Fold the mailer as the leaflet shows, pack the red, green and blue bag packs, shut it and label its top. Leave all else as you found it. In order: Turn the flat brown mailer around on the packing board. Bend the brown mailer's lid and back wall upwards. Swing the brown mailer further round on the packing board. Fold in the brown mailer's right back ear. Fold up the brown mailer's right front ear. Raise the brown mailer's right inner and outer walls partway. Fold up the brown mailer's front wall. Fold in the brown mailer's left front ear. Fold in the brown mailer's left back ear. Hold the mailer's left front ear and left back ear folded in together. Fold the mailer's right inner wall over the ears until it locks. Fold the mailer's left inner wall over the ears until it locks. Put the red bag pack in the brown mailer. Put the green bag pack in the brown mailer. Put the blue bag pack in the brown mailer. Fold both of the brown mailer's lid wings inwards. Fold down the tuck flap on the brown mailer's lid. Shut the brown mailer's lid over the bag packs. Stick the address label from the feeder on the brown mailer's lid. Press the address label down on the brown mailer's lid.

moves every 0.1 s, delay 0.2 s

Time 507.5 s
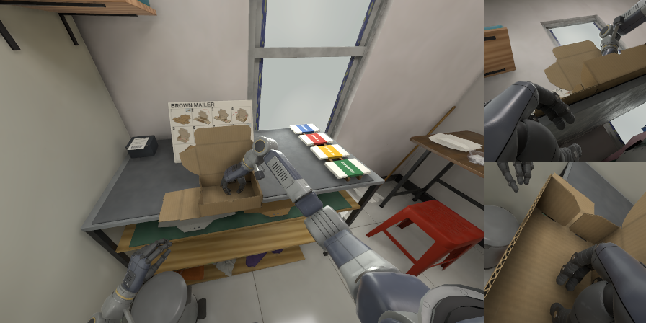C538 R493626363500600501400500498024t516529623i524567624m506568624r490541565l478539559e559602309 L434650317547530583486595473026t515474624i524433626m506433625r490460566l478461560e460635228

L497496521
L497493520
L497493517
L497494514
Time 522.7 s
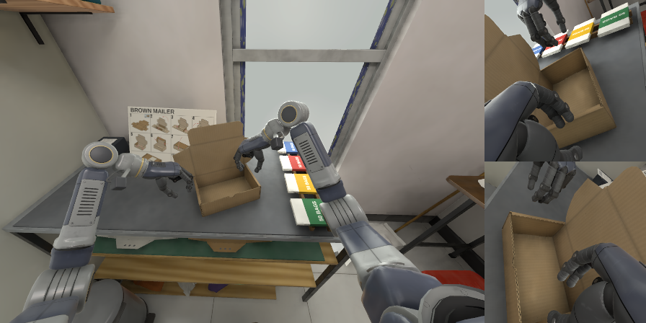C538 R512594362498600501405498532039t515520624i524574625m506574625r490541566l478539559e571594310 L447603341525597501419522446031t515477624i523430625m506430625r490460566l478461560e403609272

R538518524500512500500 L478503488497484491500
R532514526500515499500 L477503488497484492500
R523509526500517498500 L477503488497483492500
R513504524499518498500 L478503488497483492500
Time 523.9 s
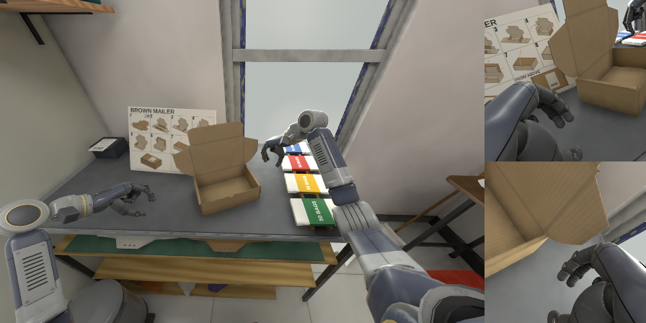C538 R532602382501600500428501570039t515520624i524574625m506574625r490541566l478539559e575595308 L424606330551585515475531408031t515477624i523430625m506430625r490460566l478461560e411626249

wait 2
R501499498 L500499498
hold
R501499498
hold
L501499499
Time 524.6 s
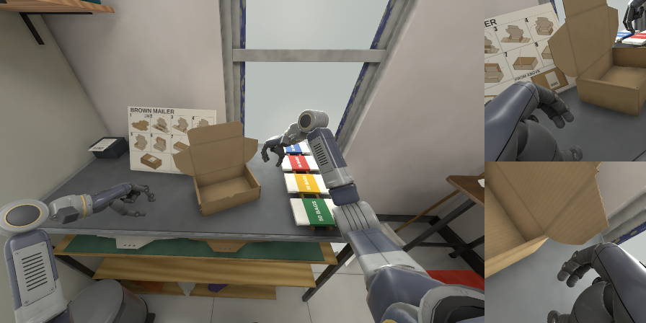C538 R533602382501600500428501570039t515520624i524574625m506574625r490541566l478539559e576595308 L424606330551585515475531408031t515477624i523430625m506430625r490460566l478461560e411625249

R500499499 L501498499
R500495499e502494500 L500495499e498494499
R500489499e502487500 L500489499e498488499
R501483499e501482500 L500483499e499482500
R501478499e499479501 L500478499e499479501
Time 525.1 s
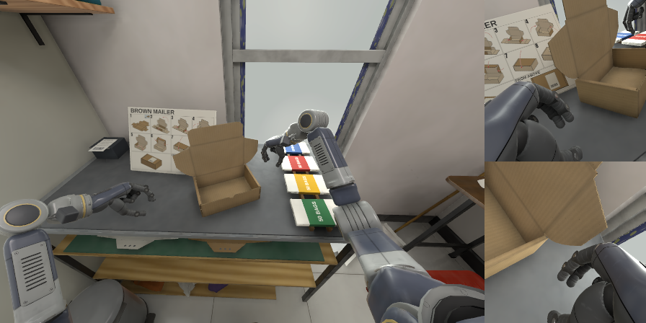C538 R533602382501600500428501570039t515520624i524574625m506574625r490541566l478539559e576595308 L424606330551585515475531408031t515477624i523430625m506430625r490460566l478461560e410625249

R500473499e499475502 L500473499e497476503
R500474499e499475502 L501474499e497477503
R500477499e499478501 L501477499e499479501
R500479499e499479501 L500479499e500479501
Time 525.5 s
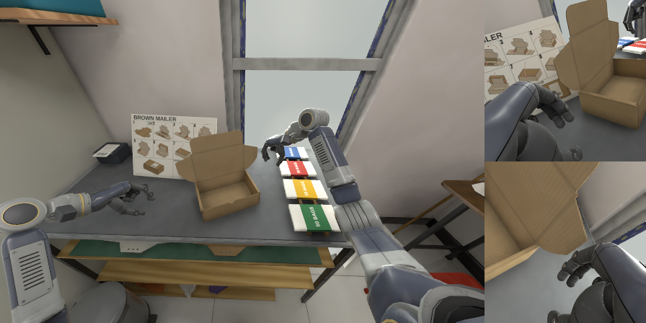C538 R533600382501600500428501570039t515520624i524574625m506574625r490541566l478539559e576594308 L424604330550585515475531408031t515477624i523430625m506430625r490460566l478461560e409624249

R500479499e499479500 L500479499e500479501
R501479498e499479500 L500480499e500479500
R501479498e500479500 L501480499e500479500
R501480499e500479500 L501480499e500480500
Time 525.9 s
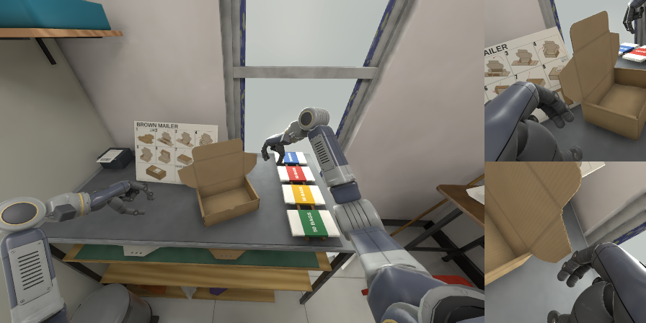C538 R533600382501600500428501570039t515520624i524574625m506574625r490541566l478539559e576594308 L424604330550585515475531408031t515477624i523430625m506430625r490460566l478461560e409624249

R500481499e499480500 L500480499e500480501
R500480499e499480500 L500480499e500480501
R500479499e499479501 L500479499e500480501
R500479499e499479501 L501479499e500480501
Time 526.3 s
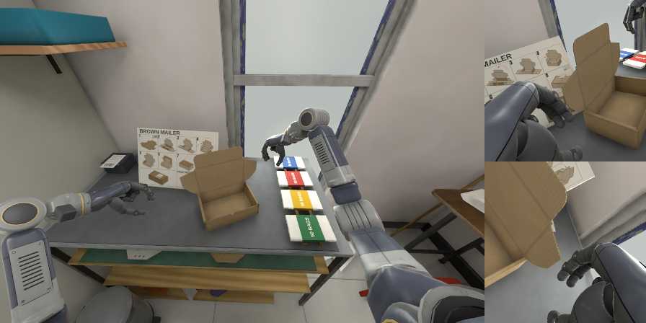C538 R533601382501600500428501570039t515520624i524574625m506574625r490541566l478539559e576594308 L424604330551585515475531408031t515477624i523430625m506430625r490460566l478461560e409625249

R500481499e499480500 L501481499e501480500
R501486499e500483498 L501486499e503482498
R501492499e500490499 L500492498e503489498
hold
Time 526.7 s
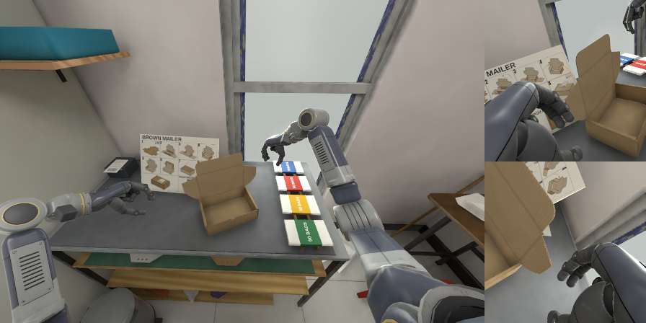C538 R533602382501600500428501570039t515520624i524574625m506574625r490541566l478539559e576594308 L424605330551585515475531408031t515477624i523430625m506430625r490460566l478461560e410625249

L500499499
R500499499
hold
hold
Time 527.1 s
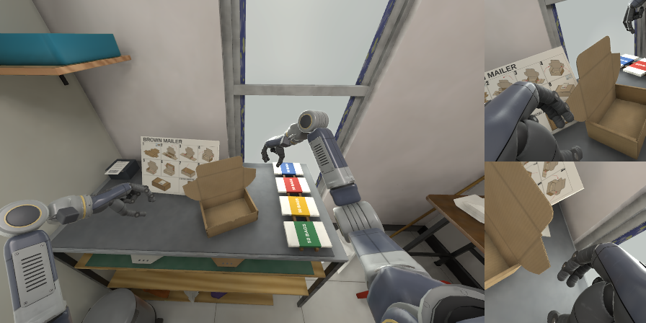C538 R533602382501600500428501570039t515520624i524574625m506574625r490541566l478539559e576595307 L424606330551585515475531408031t515477624i523430625m506430625r490460566l478461560e410625248

Rt500498500i500503500m500501500
Rt500485501i500518499m500510500r499501504l501500501
Rt500466497i499537493m500529497r498507527l501498514
Rt500453487i498545486m499540492r496542548l497519541
Rt498461483i497537483m498542485r497581536l492561539
Rt500476485m498526488r499581509l489582511
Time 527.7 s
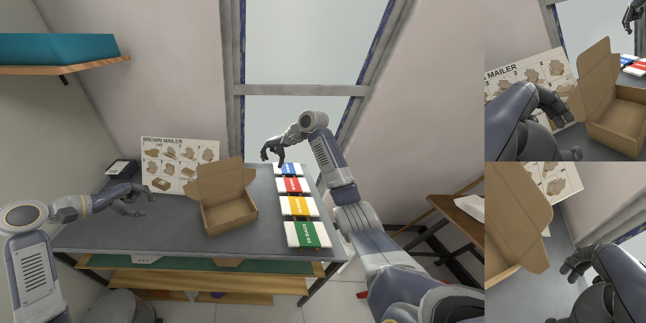C538 R533602382501600500428501570086t515496624i523601622m506593624r489542583l479537568e576595308 L424606330551585515475531408031t515477624i523430625m506430625r490460566l478461560e410625249

Rt501491492l490564486
Rt501497496m500506495l499527484
Rm500504497r500505497l501509491
Rl502504495 Lt499501500i500498501m500499500
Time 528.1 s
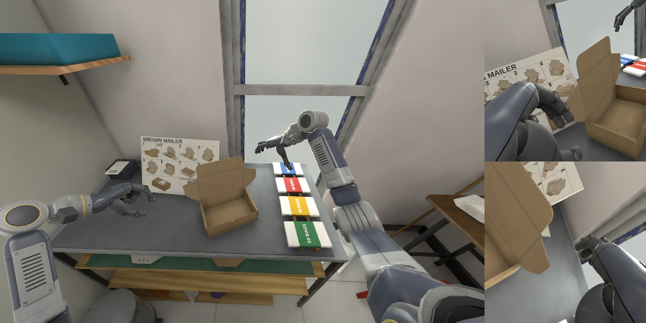C538 R533602382501600500428501570096t515464607i521629607m504627611r487628606l467619590e576595308 L424606330551585515475531408031t515477624i523430625m506430625r490460566l478461560e410625249

Lt499508501i500489502m500494501r500500503l501501501
Lt499521502i499480502m499482502r499499525l502503513
Lt500528500i498471499m498472501r497473550l499491538
Rl500501499 Lt501527497i498475497m498476500r495441549l493460546
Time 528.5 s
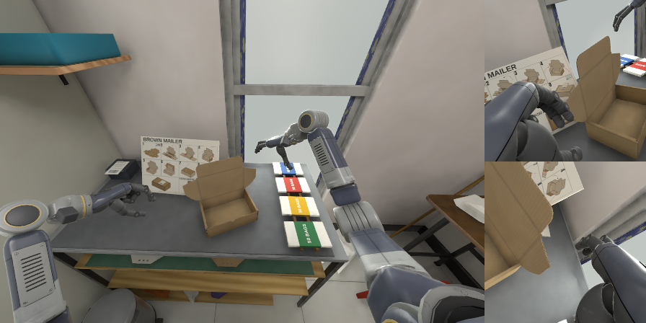C538 R533602382501600500428501570096t515464606i521629607m504630608r487631604l469624585e576595308 L424606330551585515475531408041t515481625i523423627m506427626r490460568l479462561e410625249

Lm499481498r499442528l492433526
Lr500466507l492448506
Lr502486499l499474494
Lr500491498l501492496
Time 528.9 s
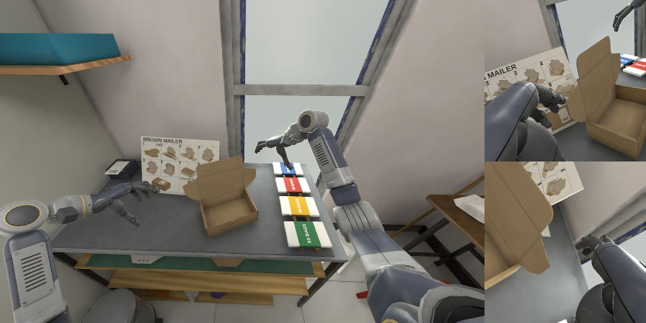C538 R533602382501600500428501570096t515464606i521629607m504630608r487631604l469625583e576595308 L424606330551585515475531408096t515511623i521395624m504397626r487405623l472411609e410625249

hold
Lr500496499
Ll500498499
R503502500500502500500t500504505i500495505m500494505r500494505l502495506
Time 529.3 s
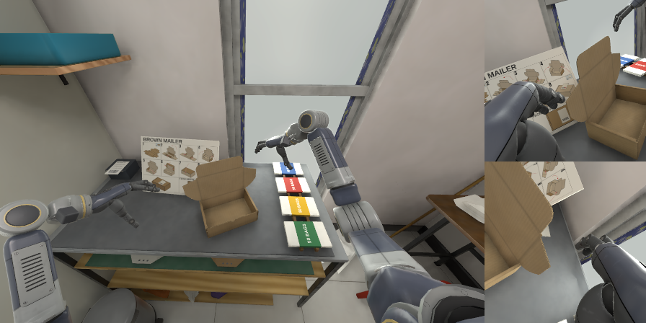C538 R533602382501600500428501570096t515464606i521629607m504630608r487631604l469625583e576595308 L424606330551585515475531408096t515512623i521394624m504394625r487394621l472396603e410625249

R509509504500506500500t500512510i500489510m500488510r500488510l503490511
R517518510500511500500i500488510m500488510r500488510l502489511
R524526514500516500500t500509506i500493505m500495504r500493505l501495505
R528531517501518500500t500505503i500496502m500497501r500495503l500497503
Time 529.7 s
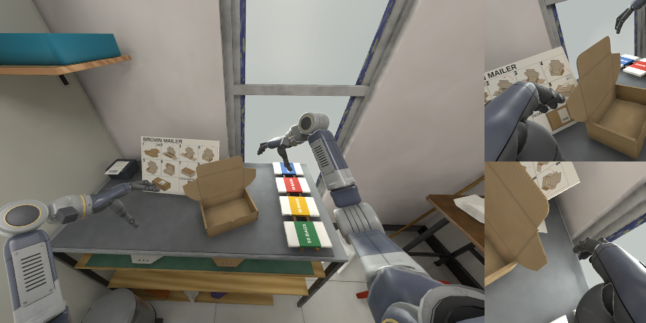C538 R536606384501600499435501576096t515473615i521620616m504620617r487621613l472616593e577597306 L424606330551585515475531408096t515512623i521394624m504394625r488393621l472395602e410625249

R529533518501519500500t500501501i500494502m500497500
R529532518500519500500t500495497i500497502m500497503
R529531518500519500500t500498499m500498502
R529532518501519500500t500502501
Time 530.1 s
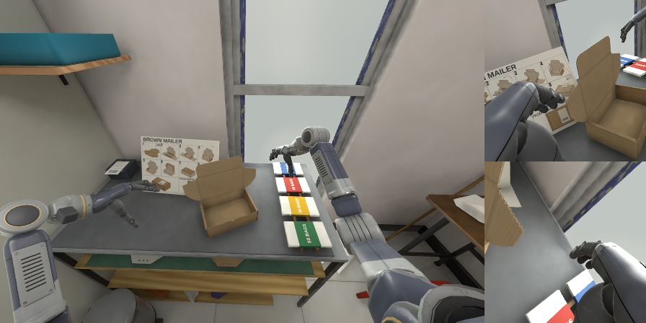C538 R549621392500600499459501591096t515477617i521614619m504616619r487616616l472613596e578602302 L424606330551585515475531408096t515512623i521394624m504394625r488393621l472395602e410625249

R528532518501520500500t500510504i500496501m500497500
R527533517501519500500t501500500i501500500m500499500
R526536516501518500500t501500500
R522539514501515500500t500498499i500503499m500501500
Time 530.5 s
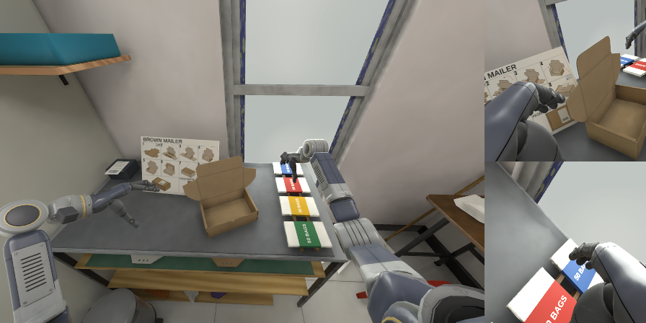C538 R561635401500600499487501599096t515481619i521612620m504614620r487616616l472613596e577604301 L424606330550585515475531408096t515512623i521394624m504394625r488393621l472395602e410625249

R512537508501509500500
R504530502
R501516499
hold
